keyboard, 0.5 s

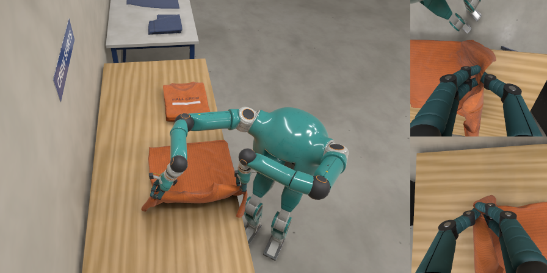R -187 1361 943, -48 87 -6, -12 0 99, 0, tips 0 -4 146, 12 2 147, -12 4 147. L 206 1358 996, 0 100 9, 15 9 -98, 0, tips 0 7 145, 12 -4 147, -12 -2 146. Base. Camera 2375, 2 72 70, 100 -3 0

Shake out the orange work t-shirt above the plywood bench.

R> a3 r27 w24 k13 q4 l2 L> a2 r28 w26 k15 l5
